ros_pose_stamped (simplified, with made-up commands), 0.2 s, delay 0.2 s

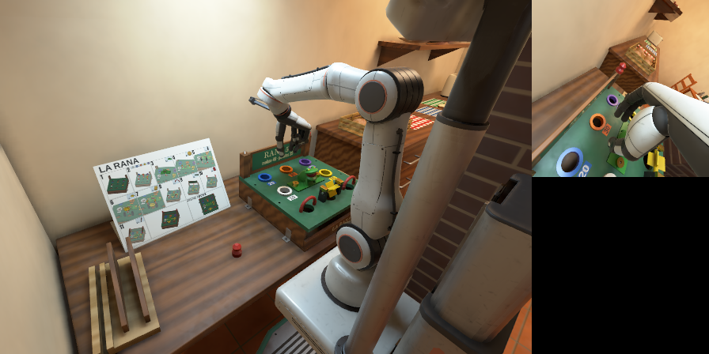R 551 -188 237, 1 -1 -100, 10 -99 2, 48, tips 21 32 176, 34 101 178, 9 102 178, -14 57 94, -30 55 84. Base. Camera -142 527 705, 64 -56 -52, -63 -77 5
pose: {position: {x: 0.5506, y: -0.1875, z: 0.2375}, orientation: {x: 0.999, y: 0.051, z: 0.003, w: 0.007}}
gripper: {position: 0.0480}
thumb: {thumb_x: 0.0211, thumb_y: 0.0321, thumb_z: 0.1762}
index: {index_x: 0.0337, index_y: 0.1013, index_z: 0.1782}
middle: {middle_x: 0.0095, middle_y: 0.1016, middle_z: 0.1778}
ring: {ring_x: -0.0139, ring_y: 0.0574, ring_z: 0.0937}
little: {little_x: -0.0300, little_y: 0.0554, little_z: 0.0844}
base: {forward: 0.0000, left: 0.0000, turn_left: 0.000}

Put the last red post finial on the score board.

pose: {position: {x: 0.5117, y: -0.1009, z: 0.2039}, orientation: {x: 0.998, y: 0.067, z: -0.001, w: 0.000}}
gripper: {position: 0.0481}
thumb: {thumb_x: 0.0213, thumb_y: 0.0322, thumb_z: 0.1762}
index: {index_x: 0.0337, index_y: 0.1016, index_z: 0.1781}
middle: {middle_x: 0.0095, middle_y: 0.1022, middle_z: 0.1777}
ring: {ring_x: -0.0140, ring_y: 0.0575, ring_z: 0.0932}
little: {little_x: -0.0303, little_y: 0.0562, little_z: 0.0839}
base: {forward: 0.0000, left: -0.0001, turn_left: 0.000}
